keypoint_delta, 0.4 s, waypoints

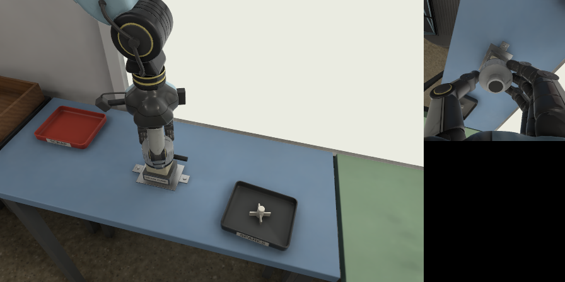R -100 501 464, 0 100 0, -19 0 98, 62, tips 0 -41 175, 30 33 177, 0 44 178, -30 33 177. Camera 605, 3 72 70, 100 -5 0

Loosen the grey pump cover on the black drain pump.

R501500501537500539461500458t500525494i500494498m500478497r500492499
